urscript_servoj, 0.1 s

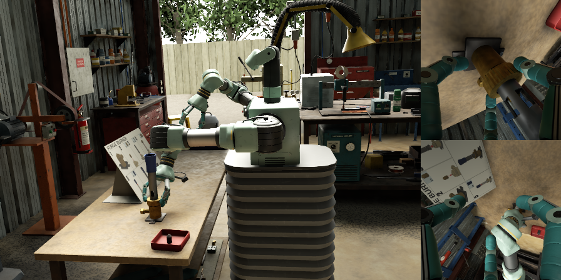R joints 110 67 -75 137 -120 105 86, 416 -252 325, 51 18 -84, -63 75 -22, 80, tips 0 -48 147, 41 24 146, -42 24 146. L joints 89 -4 -110 83 -147 129 173, 495 29 67, 18 54 -82, -69 66 29, 72, tips 0 44 146, 38 -22 146, -38 -22 147. Torso joints 407. Base. Camera 22 1475 653, 16 -96 -22, -99 -15 -5
servoj([1.9138, 1.1634, -1.3132, 2.3926, -2.0919, 1.8258, 1.5069]) # right
rq_move(111) # right
set_thumb([0.000, -0.048, 0.147]) # right
set_index([0.041, 0.024, 0.146]) # right
set_middle([-0.042, 0.024, 0.146]) # right
servoj([1.5589, -0.0715, -1.9201, 1.4440, -2.5657, 2.2460, 3.0146]) # left
rq_move(126) # left
set_thumb([0.000, 0.044, 0.146]) # left
set_index([0.038, -0.022, 0.146]) # left
set_middle([-0.038, -0.022, 0.147]) # left
set_torso([0.407])
set_base([0.000, 0.000, 0.0000])

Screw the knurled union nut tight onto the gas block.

set_index([0.041, 0.024, 0.147]) # right
servoj([1.5596, -0.0700, -1.9220, 1.4527, -2.5677, 2.2423, 3.0117]) # left
rq_move(144) # left
set_thumb([0.000, 0.040, 0.146]) # left
set_index([0.034, -0.020, 0.146]) # left
set_middle([-0.034, -0.020, 0.146]) # left
set_base([0.000, 0.000, -0.0003])
